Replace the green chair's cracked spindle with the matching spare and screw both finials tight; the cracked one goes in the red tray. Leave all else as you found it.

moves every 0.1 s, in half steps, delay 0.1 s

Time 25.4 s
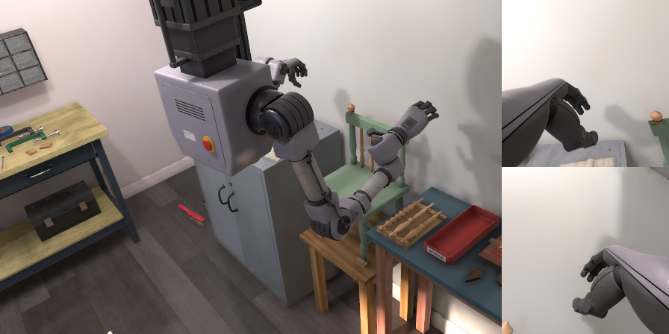C532 R610684583559539570550413507041t515519624i523575625m505574625r487575622l466575609e520706487 L522672669541588526452545424041t515482624i523425625m505425625r487424622l466424609e461698588

R459464575466460481500 L540460479516532512500
R458460567463462481500 L541460477516534512500
R460456555459464480500 L539458476516534509500
R464452545459466480500 L537458476518534507500
R463444534457468479500 L535458475519534509500
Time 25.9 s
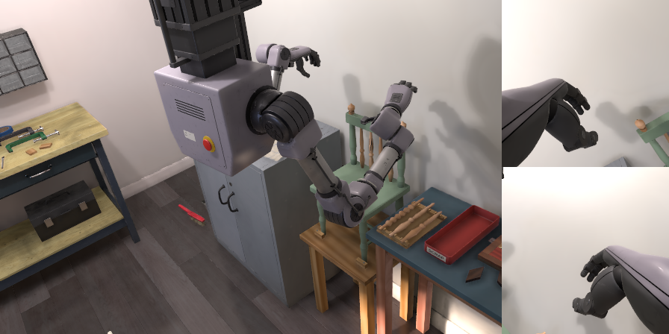C532 R598676602544556571523417551041t515519624i523575625m505574625r487575622l466575609e531703494 L533661663540587528427549451041t515482624i523425625m505425625r487424622l466424609e472691591

R466436521457472476500 L534460473518534507500
R470426504457478476500 L533460471518534507500
R472418489457484476500 L532460472520534507500
R475412473457490476500 L531460471520534507500
R477414462463494479500 L526462473519530506500
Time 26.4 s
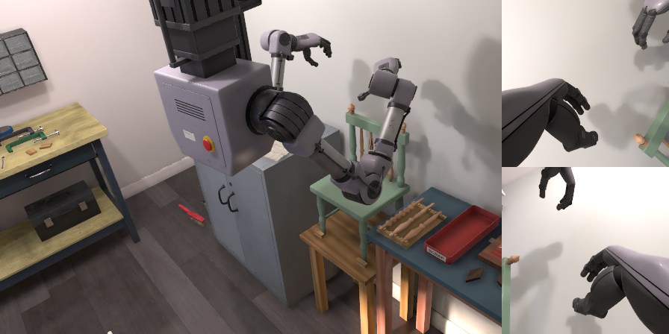C532 R590658603546571553494443582041t515519624i523575625m505574625r487575622l466575609e546693505 L542649655542585531413548487041t515482624i523425625m505425625r487424622l466424609e480683594

R479426460470498482500 L520468477516526503500
R483448467479502487500 L514478483510518501500
R490472481 L505490491504510501500
R498490493496500499500 L503496497
hold
